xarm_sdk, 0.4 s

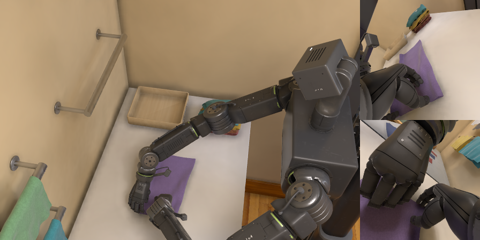R 578 83 823, 0 0 -100, 17 99 0, 30, tips 12 18 104, 18 60 105, 3 61 105, -11 61 102, -23 63 91. L 485 88 822, 0 1 -100, -14 99 1, 30, tips 12 -18 104, 17 -60 105, 4 -61 105, -10 -62 102, -23 -63 92. Base. Camera 302 765 2121, 13 -65 -75, -98 -20 0
right.set_servo_cartesian([577.6, 82.8, 822.8, 180.0, -0.1, 170.1])
right.set_gripper_position(314)
right.move_thumb(12.1, 18.0, 104.4)
right.move_index(18.0, 60.0, 105.4)
right.move_middle(3.4, 60.7, 105.3)
right.move_ring(-10.6, 60.9, 102.3)
right.move_little(-23.0, 62.7, 91.3)
left.set_servo_cartesian([484.6, 87.8, 822.5, 179.7, 0.2, -171.9])
left.set_gripper_position(317)
left.move_thumb(12.2, -18.0, 104.4)
left.move_index(17.2, -60.5, 105.0)
left.move_middle(3.6, -60.8, 105.4)
left.move_ring(-10.2, -61.5, 102.3)
left.move_little(-23.2, -63.2, 92.1)
base.move(0.0, 0.0, 0.0)

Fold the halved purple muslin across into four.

right.set_servo_cartesian([578.2, 82.7, 811.5, 179.9, -0.1, 170.1])
right.set_gripper_position(313)
right.move_thumb(12.3, 18.3, 104.4)
right.move_index(18.0, 60.1, 105.4)
right.move_middle(3.4, 60.2, 105.3)
right.move_ring(-10.6, 60.4, 102.3)
right.move_little(-23.0, 62.3, 91.3)
left.set_servo_cartesian([485.0, 88.1, 812.1, 179.6, 0.3, -171.9])
left.move_thumb(12.1, -18.1, 104.4)
left.move_index(17.2, -60.4, 105.0)
left.move_ring(-10.2, -61.6, 102.3)
left.move_little(-23.2, -62.5, 92.0)
